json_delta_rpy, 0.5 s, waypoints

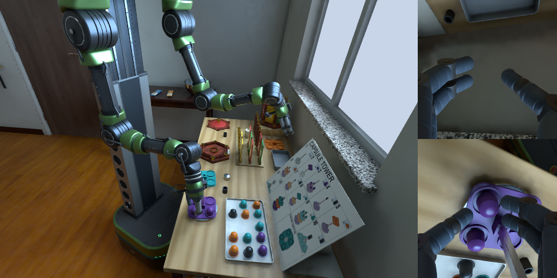R 472 -213 58, -9 10 -99, -81 58 13, 31, tips 0 -25 145, 12 23 147, -12 23 147. L 667 324 213, 49 9 -86, -17 99 0, 31, tips 0 24 146, 12 -23 147, -12 -23 147. Base. Camera 809 -675 722, -44 73 -53, 85 53 3

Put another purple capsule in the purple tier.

{"right": {"position": {"x": 82.4, "y": -8.8, "z": 24.9}, "rotation": {"roll": 0.6, "pitch": -3.3, "yaw": 8.4}, "grip": 0.25, "thumb": {"thumb_x": 0.0, "thumb_y": -0.4, "thumb_z": 0.2}, "index": {"index_x": 0.0, "index_y": 0.4, "index_z": 0.1}, "middle": {"middle_x": 0.0, "middle_y": 0.1, "middle_z": -0.1}}, "left": {"position": {"x": -0.1, "y": -0.1, "z": 0.1}, "grip": 0.25, "thumb": {"thumb_x": 0.0, "thumb_y": 0.3, "thumb_z": 0.1}, "index": {"index_x": 0.0, "index_y": -0.4, "index_z": 0.3}, "middle": {"middle_x": 0.0, "middle_y": -0.4, "middle_z": 0.3}}, "base": {"forward": 0.1, "left": 0.0, "turn_left": 0.0}}
